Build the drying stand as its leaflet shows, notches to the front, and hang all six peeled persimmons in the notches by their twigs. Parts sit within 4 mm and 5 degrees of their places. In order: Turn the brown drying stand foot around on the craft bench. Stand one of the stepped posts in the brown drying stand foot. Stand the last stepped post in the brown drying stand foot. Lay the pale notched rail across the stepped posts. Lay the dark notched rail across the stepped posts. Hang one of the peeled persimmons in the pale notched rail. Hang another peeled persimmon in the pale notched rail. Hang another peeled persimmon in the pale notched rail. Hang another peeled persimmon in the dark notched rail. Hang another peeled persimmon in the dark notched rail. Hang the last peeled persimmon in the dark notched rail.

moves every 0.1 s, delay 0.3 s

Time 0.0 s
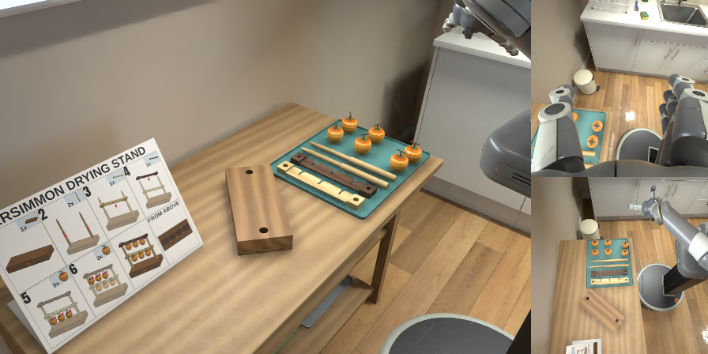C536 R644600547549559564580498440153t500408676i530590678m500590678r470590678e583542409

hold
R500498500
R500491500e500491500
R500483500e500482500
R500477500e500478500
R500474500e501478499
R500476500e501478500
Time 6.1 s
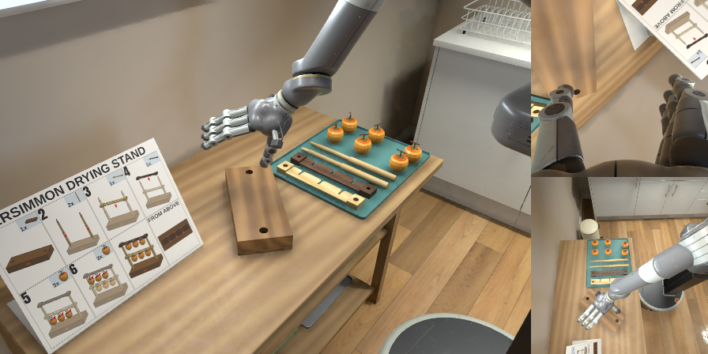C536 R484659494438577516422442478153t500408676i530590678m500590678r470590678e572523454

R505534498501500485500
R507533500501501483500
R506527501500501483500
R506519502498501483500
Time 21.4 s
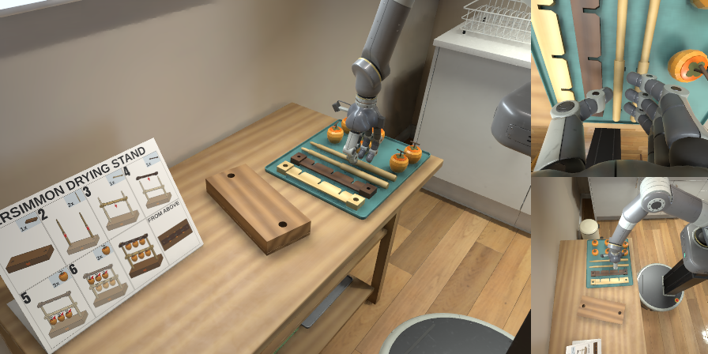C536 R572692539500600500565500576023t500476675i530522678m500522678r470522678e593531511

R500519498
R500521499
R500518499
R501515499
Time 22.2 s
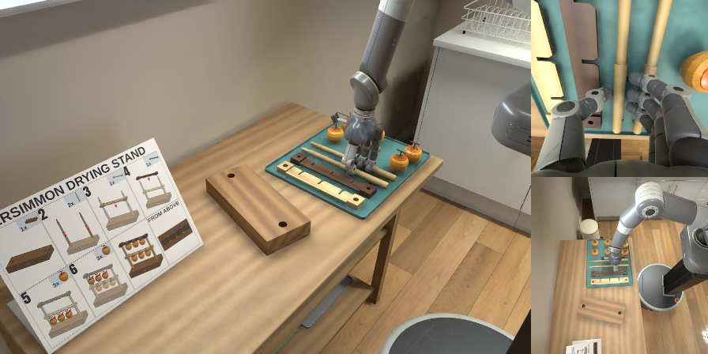C536 R572704538500600500565500576027t500474676i530524678m500524678r470523678e591541514

hold
Rt500505500i500496500m500496500r500495500
hold
Rt500505500i500496500m500496500r500495500
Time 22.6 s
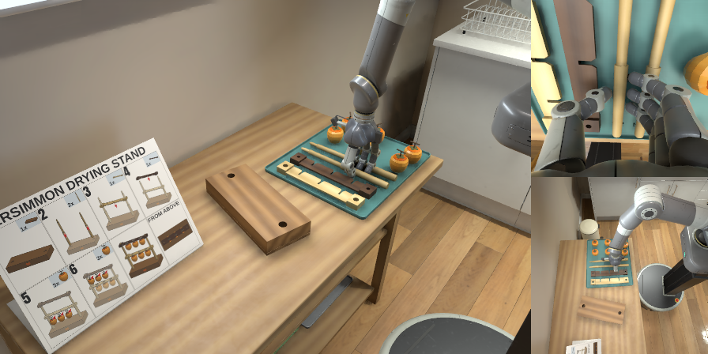C536 R572704538500600500565500576026t500474676i530523678m500523678r470523678e590541514

Rt500501500i500501500m500496500r500495500
Ri500499500m500501500r500499500
Rt500507498i500497499m500498499r500497499
Rt500513495i500494498m500495498r500494497
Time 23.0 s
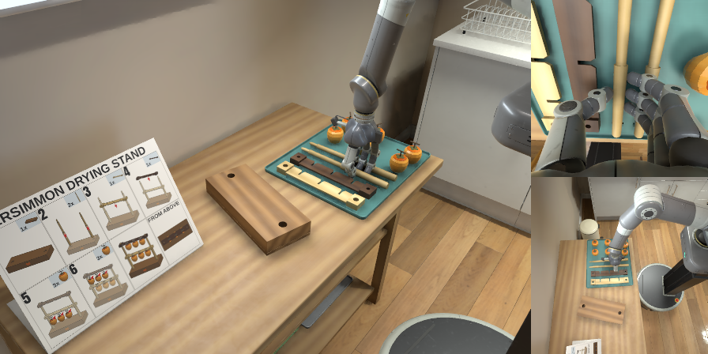C536 R572704538500600500565500576019t500477676i530520678m500520678r470519678e591541514

Rt500517493i500492497m500492497r500492496
Rr500491497
Ri500491497
R500494500
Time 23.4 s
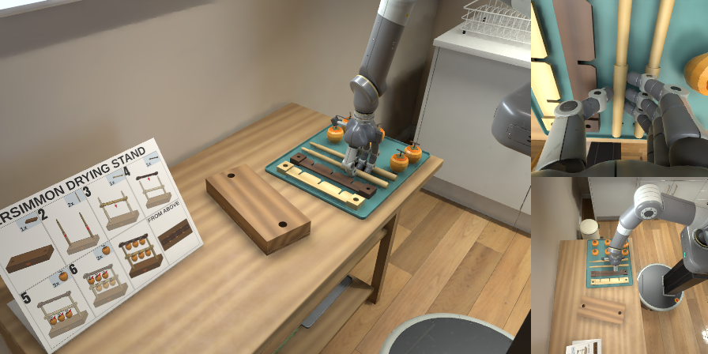C536 R572704538500600500565500576017t500479675i530520678m500519678r470519678e591541514

R500483500
R499470502500500501500
R497459504502500501500
R489463510506500503500
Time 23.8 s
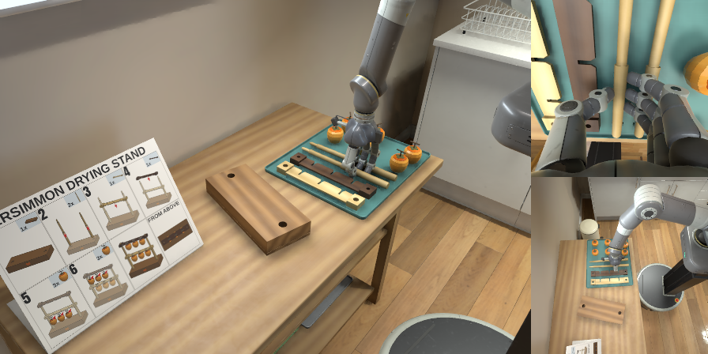C536 R572701538500600500565500576017t500480675i530520678m500519677r470519678e591538514

R477480519510500506500
R470493526514499508500
R467496527515498509500
R465494523515498511500
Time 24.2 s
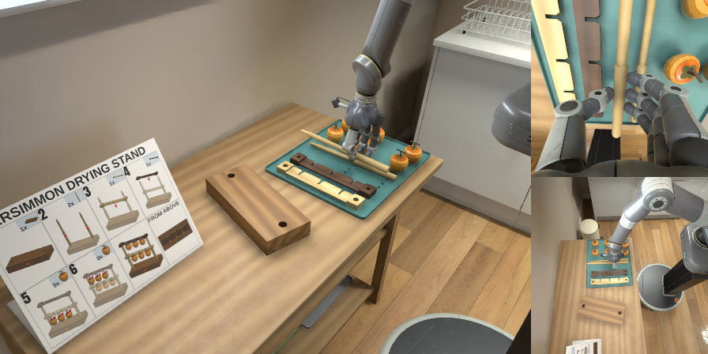C536 R569688542496600506565498576017t500480675i530520678m500519677r470519678e593527508

R463493521514498512500
R462492519514498512500
R461491516513498513500e493507497
R461489512513497514500e495508500
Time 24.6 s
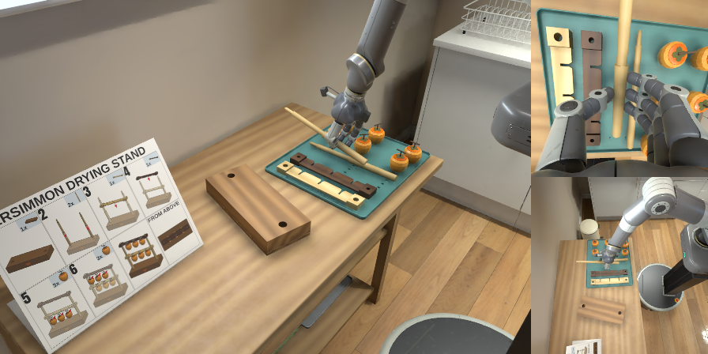C536 R554685553481594527564491576017t500480675i530520678m500519677r470519678e589529506

R461487509512496514500e497508502
R461486505511495514500e499509505
R460486502510494515500e500511507
R461485499509494516500e501512509
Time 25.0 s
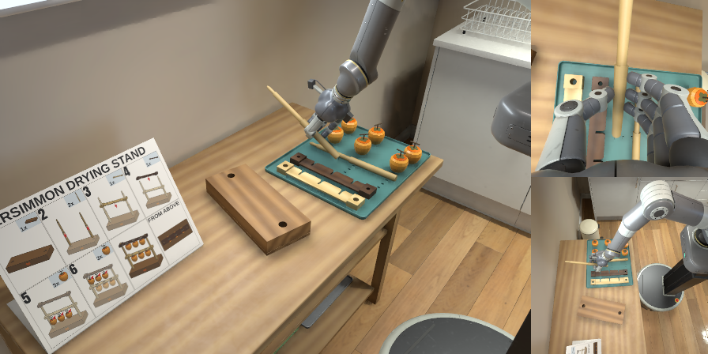C536 R534680561461581544563489577017t500480675i530520678m500519677r470519678e587532505

R462484495509494516500
R463484490508493516500
R463484486507492515500
R465485484507491515500
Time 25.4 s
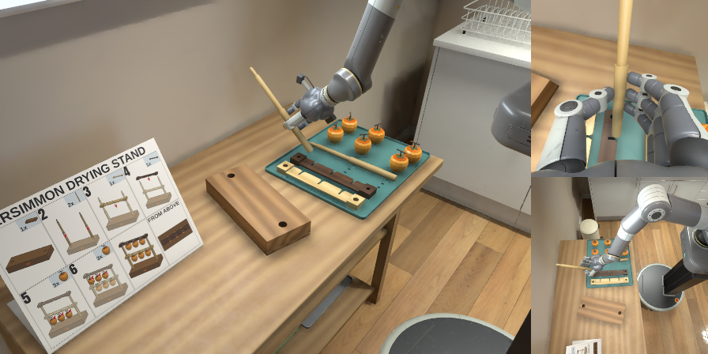C536 R518673561443565550559491580017t500480675i530520678m500519677r470519678e587536508

R467485481506490516500
R470485477505490515500
R471485473504489515500e498520506
R473487469504488515500
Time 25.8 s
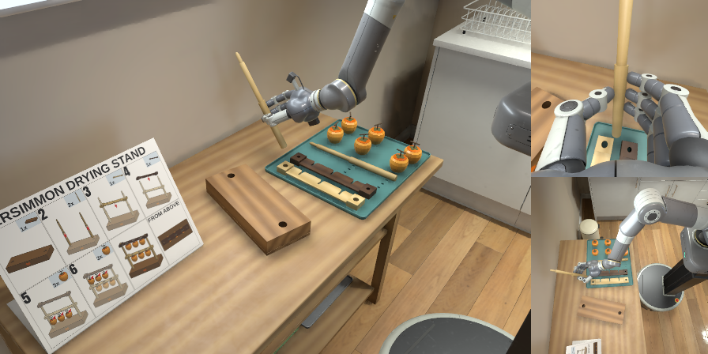C536 R502666555425545547551494586017t500480675i530520678m500519677r470519678e587543511

R476489467504488514500
R479489465503487513500
R481490463502486513500
R484494462502486513500e496524501
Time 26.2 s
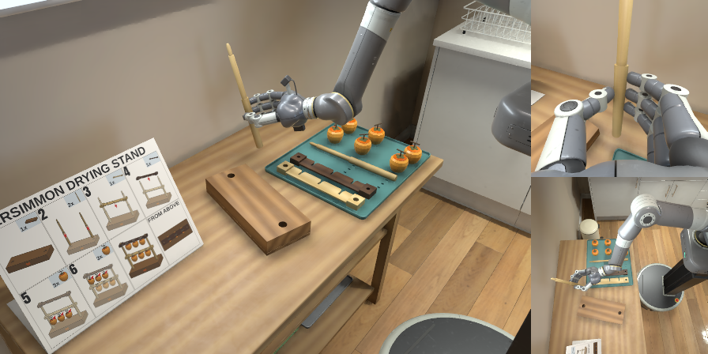C536 R489659542410525536537498593017t500480675i530520678m500519677r470519678e586551514

R487500462502487511500
R491507470501490508500
R496513484500494505500
R499514495
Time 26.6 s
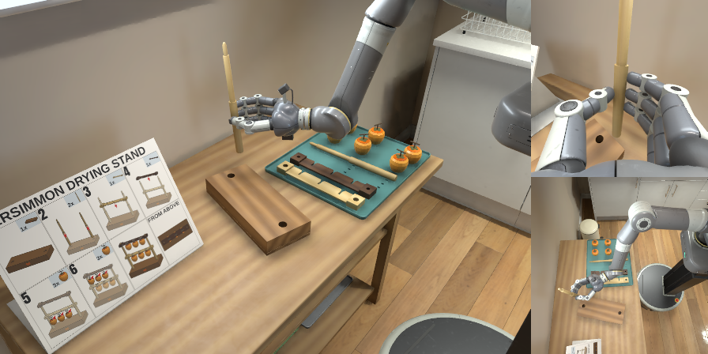C536 R480656524401505516516499599017t500480675i530520678m500519677r470519678e585560514

hold
hold
R501500500
Rt500514495m500492497r500490496
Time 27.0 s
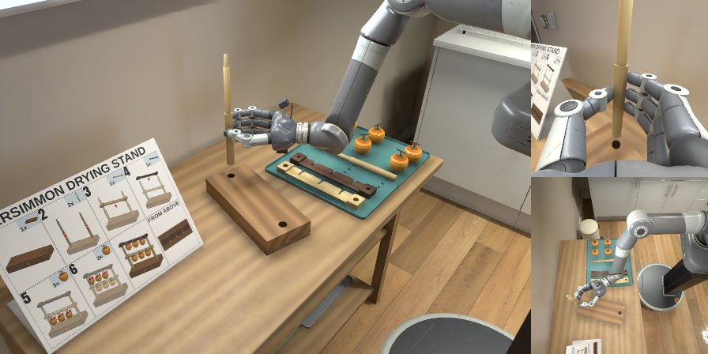C536 R479660519401500511511500599017t500480675i530520678m500519677r470519678e584568514

hold
hold
R500506500
R500513500
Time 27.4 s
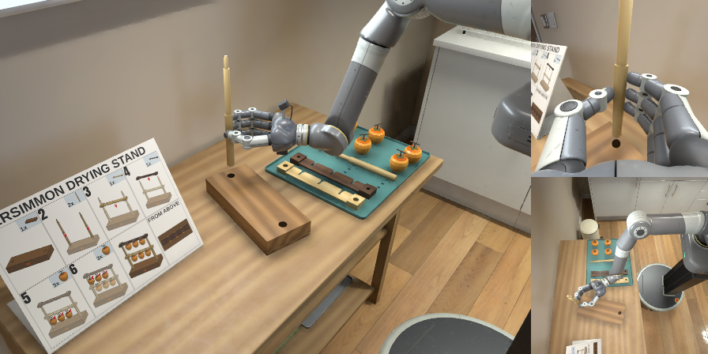C536 R479660519401500511511500599017t500480675i530520678m500519677r470519678e584568514

R500516500
R500515501
R501512501
R501510500
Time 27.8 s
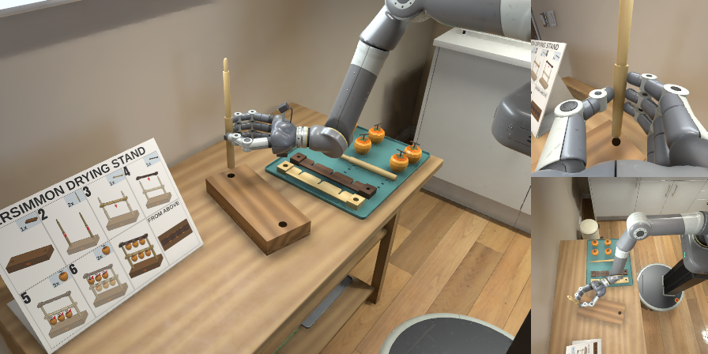C536 R479664519401500511511500599017t500480675i530519678m500519677r470518678e584573514

R500505500
R500502500
hold
hold
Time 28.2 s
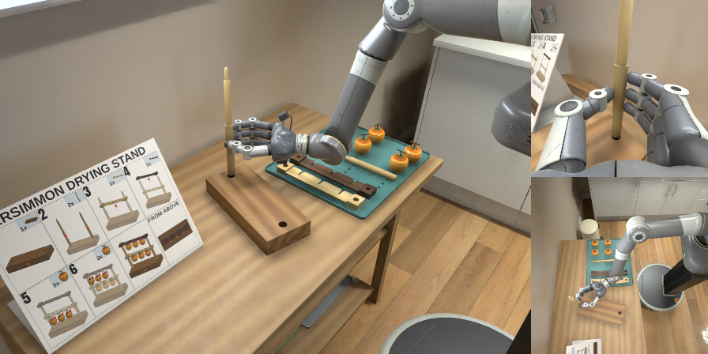C536 R479669520401500511511500599017t500480675i530519678m500519677r470518678e584577514

hold
R500500499501500501500
R500500499502500501500
R500501499
R500502500
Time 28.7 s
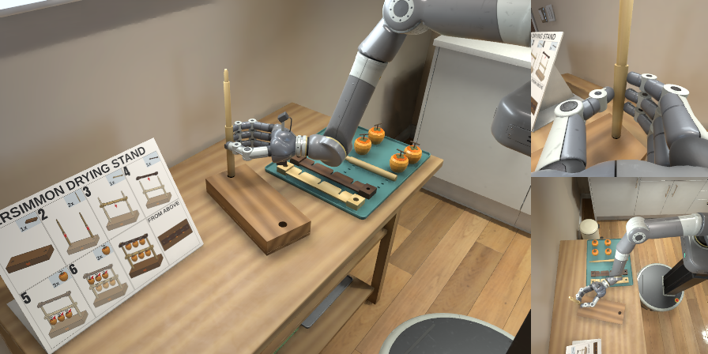C536 R479669519401500511511499599017t500480675i530519678m500519677r470518678e584578514

hold
R501502500
R501502500
R500502500
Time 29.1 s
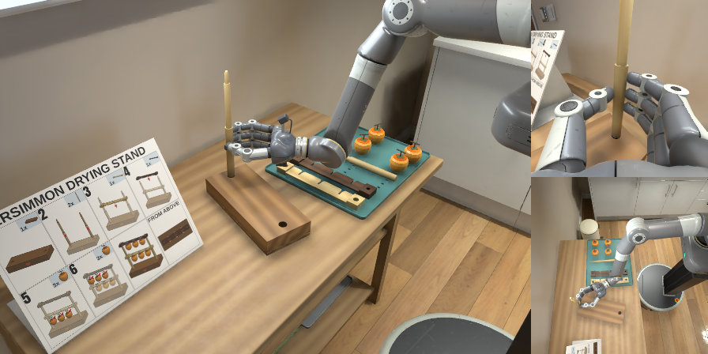C536 R479670519401499511511498599017t500480675i530519678m500519677r470518678e584579514

R500502500
hold
hold
R500500500
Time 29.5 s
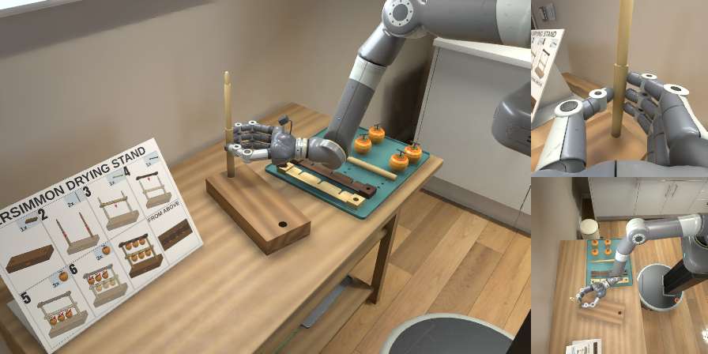C536 R479671519401499511511498599017t500480675i530519678m500519677r470518678e584580514

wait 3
R500504500
R500508500e498509497
R500512500e498512496
R500513500e499513496
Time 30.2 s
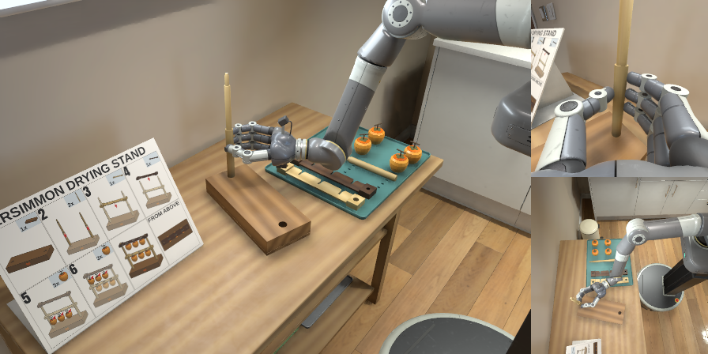C536 R479673519401499511511498599017t500480675i530519678m500519677r470518678e584581513

R501513500e499513496
R500511500
R500509500
R500505500
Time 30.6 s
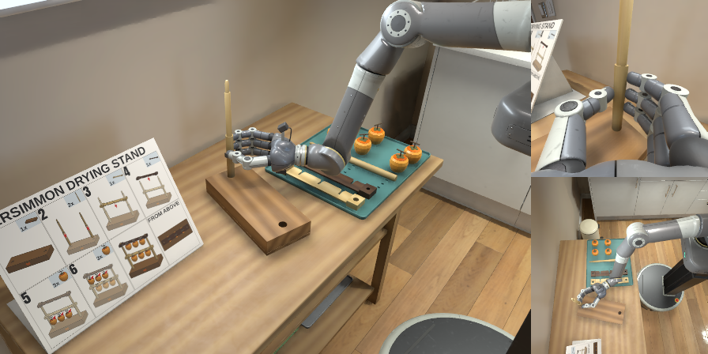C536 R479677519401499511511498599017t500480675i530519678m500519677r470518678e583586512

hold
hold
hold
Rt500511496i500493498m500494498r500493497
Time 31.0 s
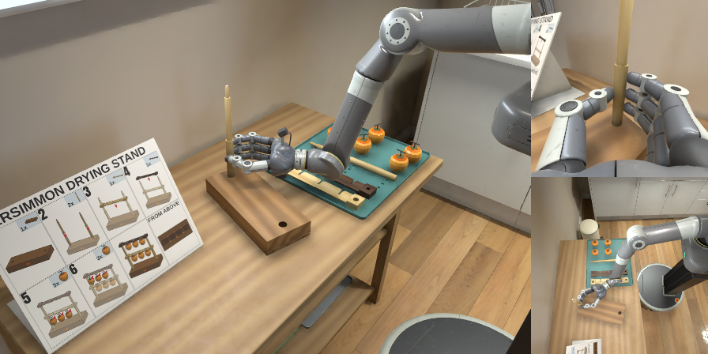C536 R479680519401499511511498599017t500480675i530519678m500519677r470518678e583589511

Rt500504499i500498499m500498499r500498499
Rt500499500i500501500m500501500r500501500
Rt500498500i500502500m500502500r500502500
Rt500497500i500503500m500503500r500503500
Rt500496500i500504500m500504500r500504500
R500500500t500490500i500509500m500509500r500509500
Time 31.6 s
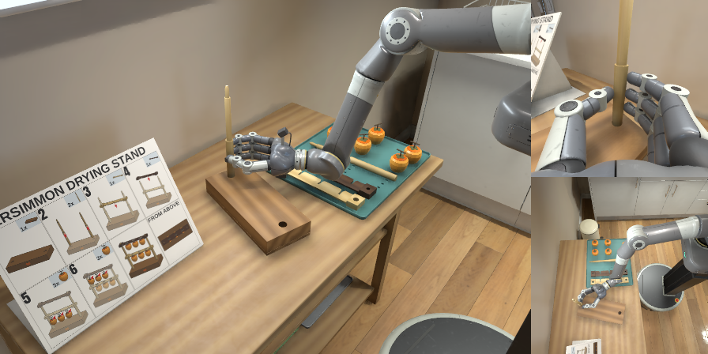C536 R479680519401499511511498599020t500478676i530521678m500521678r470520678e583588511

Ri500507500r500508500
Ri500505500
Rr500503500
R502499500
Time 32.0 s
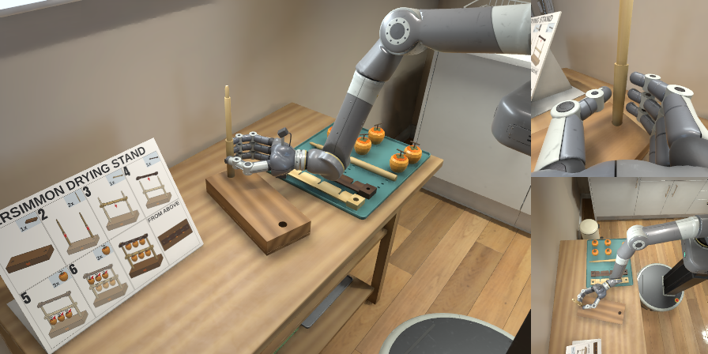C536 R479680519401499511511498599035t500470676i530528678m500528677r470528678e583589511

R512497499
R525495499500500499500t500504500i500496500m500497500r500496500
R536489501498501495500t500505500m500496500
R541483504497502491500i500496500r500496500
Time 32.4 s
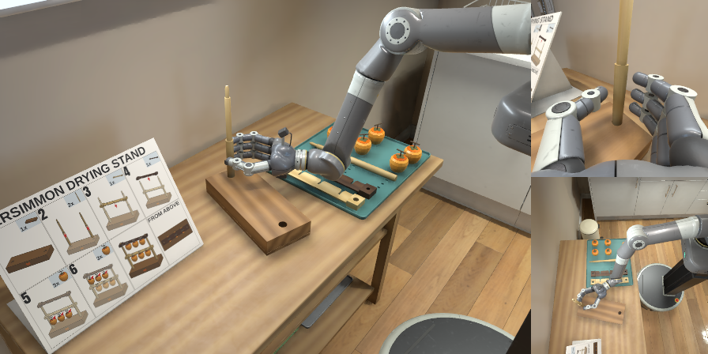C536 R481680519401500511511498599040t500467676i530530678m500530678r470530678e584587512

R538479508496503487500t500504500i500497500m500496500r500496500
R533479511495504484500i500499500m500500501r500499500e504436501
R530480512494504483500t500507498i500497499m500497500r500497499e502436493
R531483511494504483500t500502499i500499500m500499500r500499500e504438489
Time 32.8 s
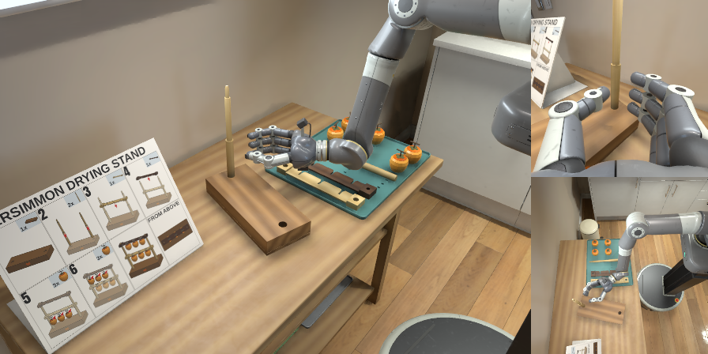C536 R498674521402513514514501599031t500472676i530526678m500526677r470526678e589569520

R532485512494505482500t500507498i500496499m500496499r500496499
R533487512494505482500t500501500i500500501m500499500r500500501
R534490512493505483500t500497502
R535493511493506483500t500496502
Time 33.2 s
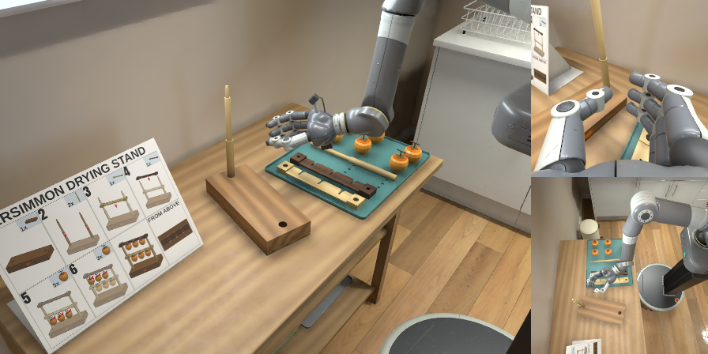C536 R514666527411542519523506597023t500477674i530523677m500524677r470523677e591543516

R536495512493506482500e510461482
R536497511493506482500e510466482
R536500510493506483500t500499500e512472488
R537502511493506483500e513477492
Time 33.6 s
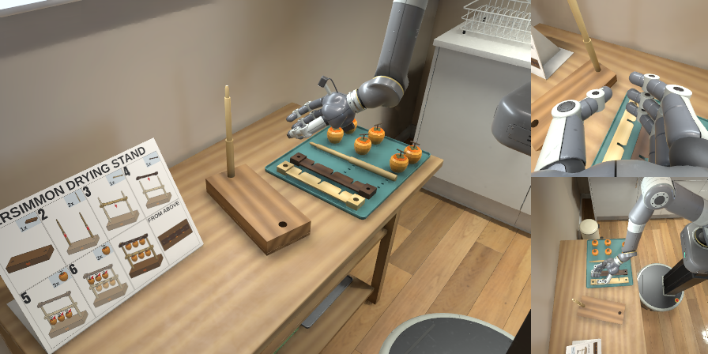C536 R528664531424562520532508594026t500475676i530524678m500524678r470524678e596524509

R537505512493506482500
R537507511493506482500
R537509511492506483500
R538512511492507483500
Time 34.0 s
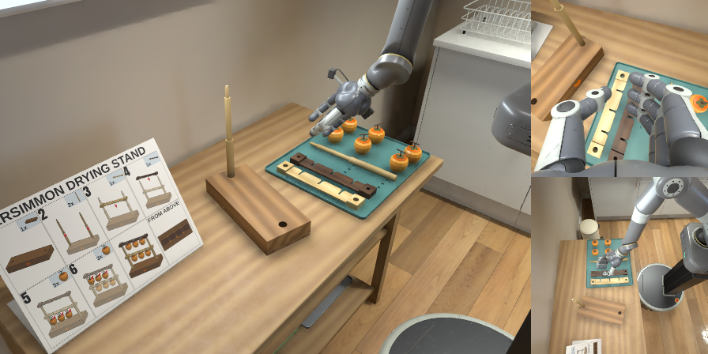C536 R547666536447583518544509590027t500474676i530524678m500524678r470524678e602514506

R538514512493507483500
R537516511492506483500
R536518511492506483500
R536520512492507484500
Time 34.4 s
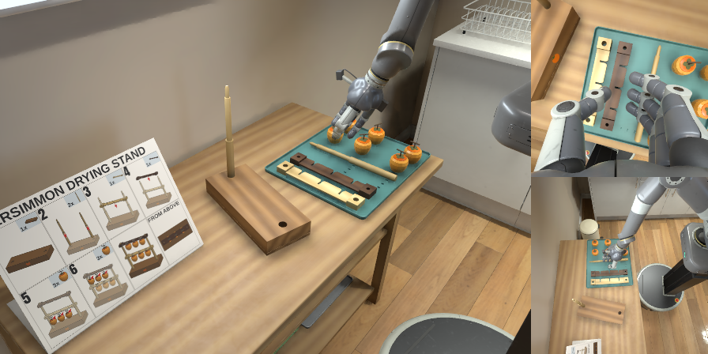C536 R562671540467594513553507584027t500474676i530524678m500524678r470524678e610513512

R532523510493506486500
R526525508494505488500
R517524506496504491500
R509522503498502495500e494520509
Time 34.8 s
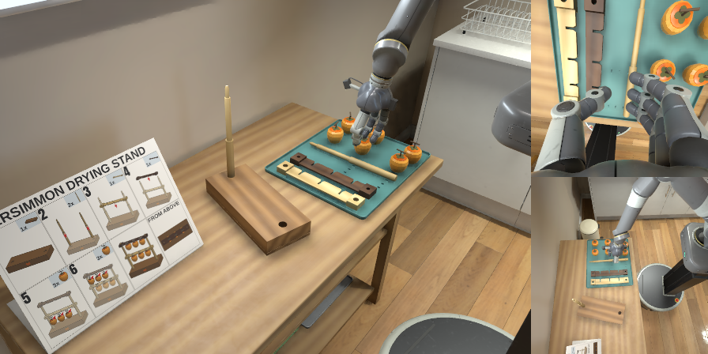C536 R578680544491600504562503578027t500474676i530524678m500524678r470524678e619521524

R504520501e493517506
R501517500e492514503
R500510500e495508501
Re498502500
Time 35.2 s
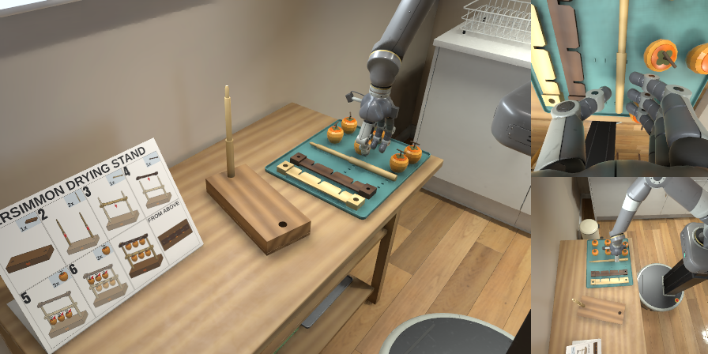C536 R583691546500600499565501576027t500474676i530524678m500524678r470524678e617530529

hold
hold
hold
hold
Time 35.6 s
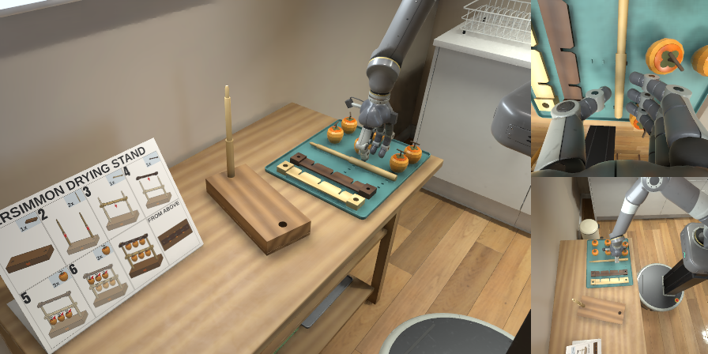C536 R583693546499600500565500576027t500474676i530524678m500524678r470524678e616532529

R500510500500500499500
R500520500500499499500
R500521500
R500517500
R501515499
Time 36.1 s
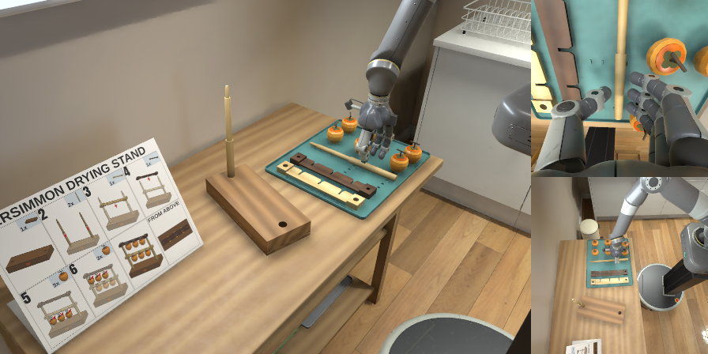C536 R583697546500600500565500576027t500474676i530524678m500524678r470524678e614536530

R500513500
R500507500
R500502500
hold
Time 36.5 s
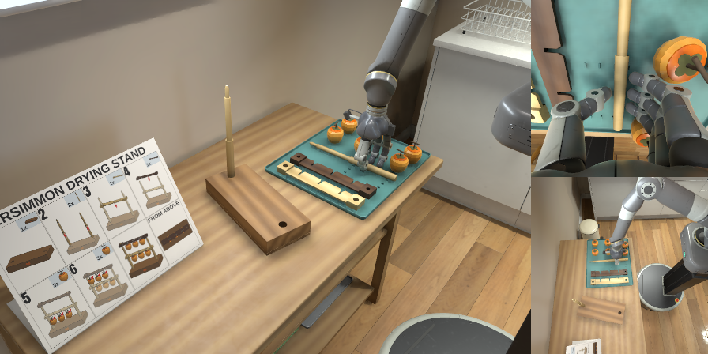C536 R583704546500600500564500577027t500474676i530524678m500524678r470524678e611542531

hold
Rt500504500i500495500m500497500r500495500
Rt500505500m500496500
Ri500494500m500496500r500494500
Rt500505500i500494500m500496501r500494500
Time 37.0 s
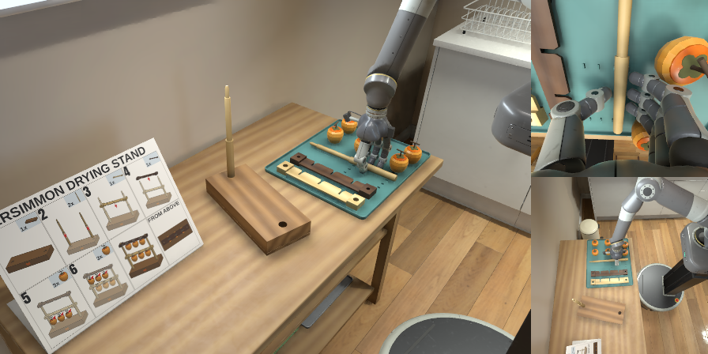C536 R583704546500600500564500576026t500474676i530524678m500523678r470523678e611542530

Rt500501500i500494500m500496501r500499500
Rt500501499i500498499m500500499r500498499
Rt500507497i500496498m500498498r500496498
Rt500514495i500493497m500495497r500493497
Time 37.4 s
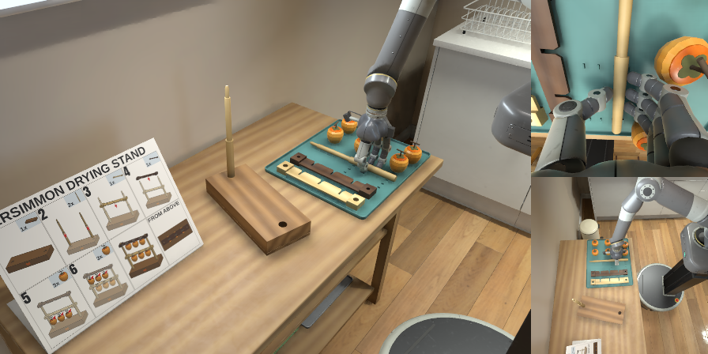C536 R583704546500600500565500576019t500477676i530520679m500519679r470519679e611542530

Rt500518494i500491497m500492498r500491497
hold
R500500500t500516494m500493498r500491497
Rt500515494i500491497
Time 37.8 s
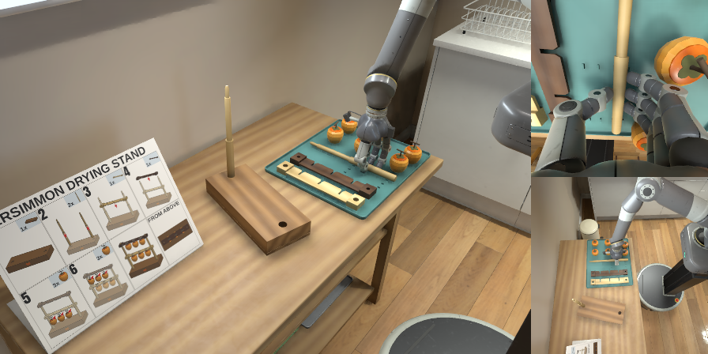C536 R583704546500600500564500576017t500479675i530519678m500519678r470518678e611542530

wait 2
R500488500
R499474500
R494461499501499502500e514468494
R486455498501498504500
R471462498503495507500
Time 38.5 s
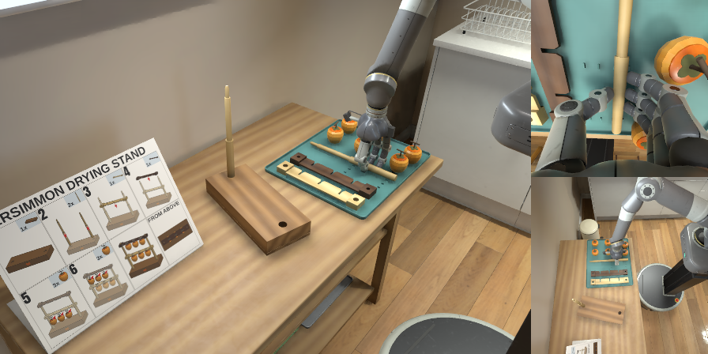C536 R583699546500600500564500577017t500479676i530519678m500519678r470518678e612537529

R457473496504493511500
R451481494505492513500
R450482494505492514500
R451483492505492515500
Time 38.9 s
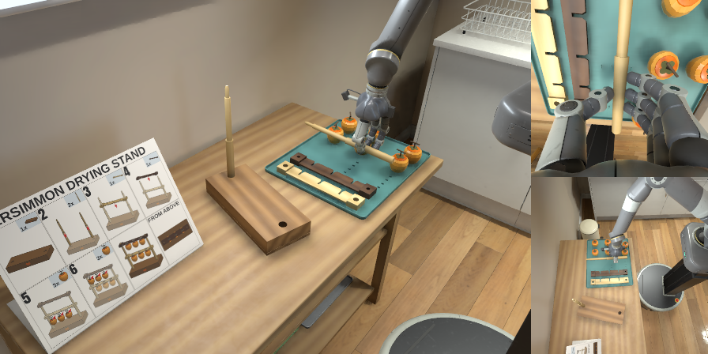C536 R571683545489599504559503581017t500479676i530519678m500519678r470518678e615524525

R451483489506492516500
R452484484506492516500
R453485481505491517500e474496476
R456486478505491517500e475499477
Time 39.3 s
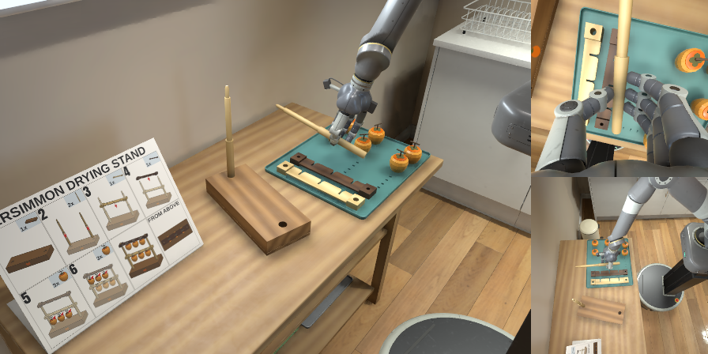C536 R551676542470595509549507587017t500479676i530519678m500519678r470518678e609520518

R459486475505492517500
R463487473506492517500
R466489469505492517500
R470490467505492517500e485511493
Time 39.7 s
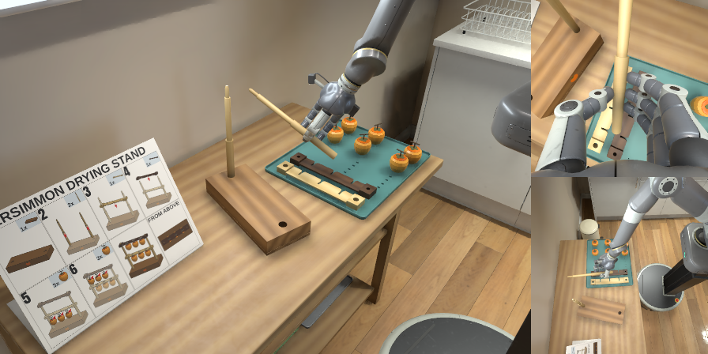C536 R530669533446584510534511593017t500479676i530519678m500519678r470518678e598519508

R474491465504492518500e486514497
R479492462504492518500
R483493460504492518500
R489494459503492518500
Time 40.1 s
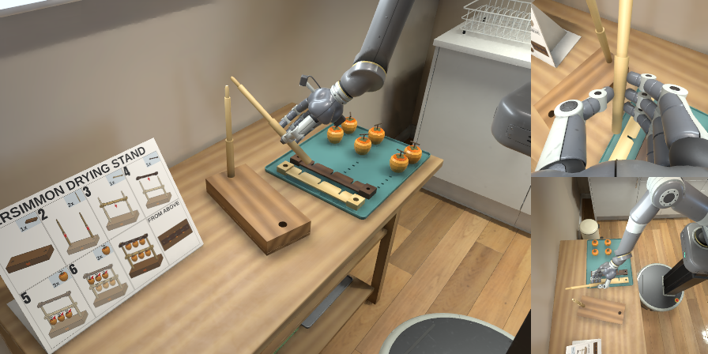C536 R515664519426567508520510597017t500479676i530519678m500519678r470518678e592523504

R494495458503493518500
R498496456503493518500e493536513
R502497454502492518500e493541513
R507498454502492519500e496546517
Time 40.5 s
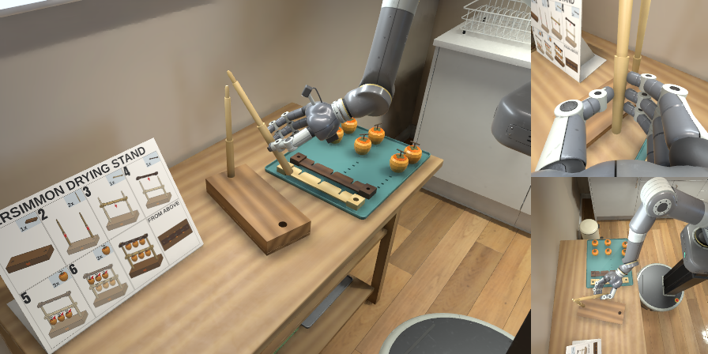C536 R508660501411545501506508600017t500479676i530519678m500519678r470518678e588534508

R511499455502493519500e498552517
R517503457501494518500m500492497e499556514
R519507461500494516500e501557511
R514513474500496511500
